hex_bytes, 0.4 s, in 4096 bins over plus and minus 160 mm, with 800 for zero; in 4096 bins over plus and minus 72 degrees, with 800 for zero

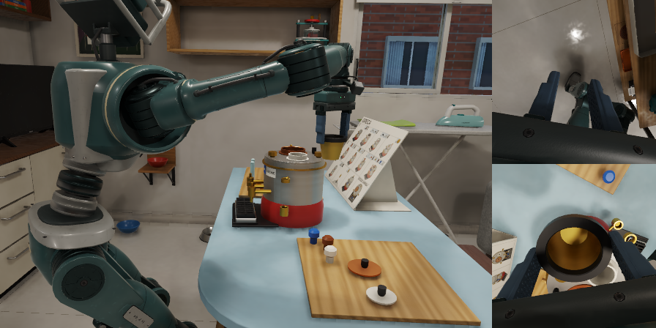R 232 157 959, 0 100 0, -81 1 -58, 79. L -263 236 1466, 0 100 0, 83 0 -56, 34. Base. Camera 428, 0 24 97, 100 -2 0

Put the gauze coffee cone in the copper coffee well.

32177A5EC7FE7FC7CF4FD800800800800800800AFF800800800
